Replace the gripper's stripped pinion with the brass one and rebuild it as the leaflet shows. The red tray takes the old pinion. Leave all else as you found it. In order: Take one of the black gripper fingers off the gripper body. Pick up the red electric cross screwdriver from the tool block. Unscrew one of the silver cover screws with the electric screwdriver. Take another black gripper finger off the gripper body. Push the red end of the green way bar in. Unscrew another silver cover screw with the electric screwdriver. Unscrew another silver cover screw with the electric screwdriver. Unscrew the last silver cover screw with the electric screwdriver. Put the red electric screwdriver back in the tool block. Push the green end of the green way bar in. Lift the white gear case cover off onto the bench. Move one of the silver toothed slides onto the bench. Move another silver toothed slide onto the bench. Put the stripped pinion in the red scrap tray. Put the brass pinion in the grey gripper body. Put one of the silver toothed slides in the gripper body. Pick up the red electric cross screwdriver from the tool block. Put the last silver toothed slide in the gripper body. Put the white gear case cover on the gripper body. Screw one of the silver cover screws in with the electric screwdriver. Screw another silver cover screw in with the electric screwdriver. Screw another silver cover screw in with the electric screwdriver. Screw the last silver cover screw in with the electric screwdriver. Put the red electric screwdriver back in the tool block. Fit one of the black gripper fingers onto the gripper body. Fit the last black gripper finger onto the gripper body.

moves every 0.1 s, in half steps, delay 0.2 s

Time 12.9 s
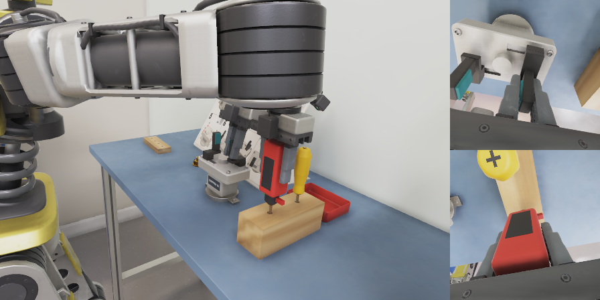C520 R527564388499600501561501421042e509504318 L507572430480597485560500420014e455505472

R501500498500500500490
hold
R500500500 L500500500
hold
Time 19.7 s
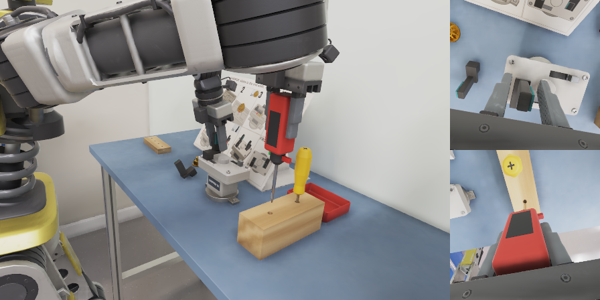C520 R527542388500600501561501421042e508496318 L499572446519597514560500420022e444493489

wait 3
L498500499
Le500494497
hold
L497498500
hold
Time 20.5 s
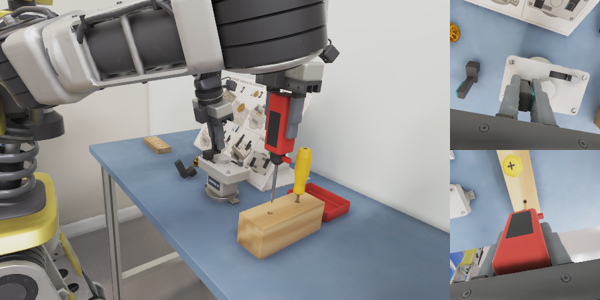C520 R527542388500600501561501421042e509496318 L499572446519597515560500420014e444493489

hold
L498490499
L500480500
L500468500
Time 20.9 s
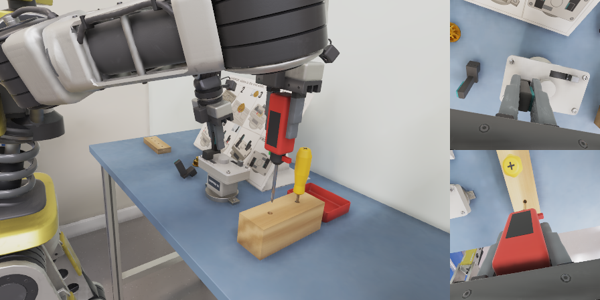C520 R527542388500600501561501421042e508496318 L499572446519597515560500420014e444492488

L494466501
L472472506496500505500
L444482512494500511500
L421488516492500514500e455486544
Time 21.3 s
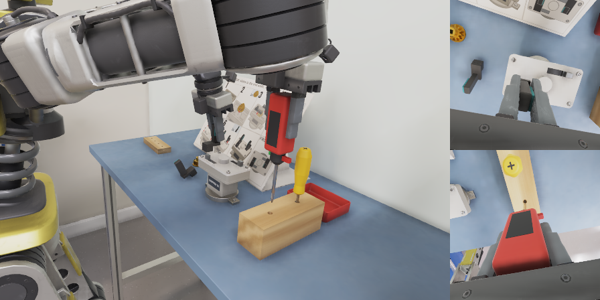C520 R527542388500600501561501421042e508496318 L499566446519597514560500420014e442490489

L408492519488500516500e446490549
L403500520486500517500
L403512520487500520500
L414536518485500522500
